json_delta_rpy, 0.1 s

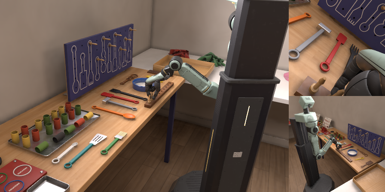R 215 410 48, 0 0 -100, 51 86 0, 0, tips 20 44 148, 22 67 150, 8 53 86, -13 48 77. Base. Camera -1281 648 744, 90 -11 -42, -10 -99 5

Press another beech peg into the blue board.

{"arm": {"position": {"x": -0.4, "y": -0.8, "z": 0.9}, "thumb": {"thumb_x": 0.2, "thumb_y": 1.3, "thumb_z": 0.2}, "middle": {"middle_x": 0.0, "middle_y": 0.0, "middle_z": -2.2}, "ring": {"ring_x": 0.0, "ring_y": 0.0, "ring_z": -1.6}}}
